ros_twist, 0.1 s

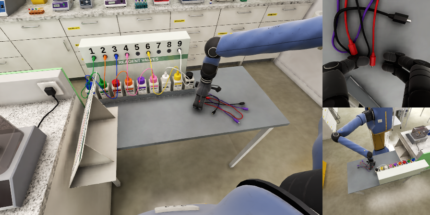R 671 -408 803, 0 -1 -100, -76 64 -1, 30, tips 0 -27 157, 15 25 160, -15 25 160. Base. Camera 130 -27 1507, 62 -16 -77, -25 -97 0

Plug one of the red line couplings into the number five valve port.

twist: {linear: {x: -0.008, y: -0.006, z: -0.001}, angular: {x: 0.06, y: 0.01, z: 0.08}}
gripper: {position: 0.030}
thumb: {thumb_x: 0.000, thumb_y: 0.003, thumb_z: 0.010}
index: {index_x: 0.000, index_y: 0.000, index_z: 0.000}
middle: {middle_x: 0.000, middle_y: 0.000, middle_z: 0.000}
cmd_vel: {linear: {x: 0.000, y: 0.000}, angular: {z: 0.00}}
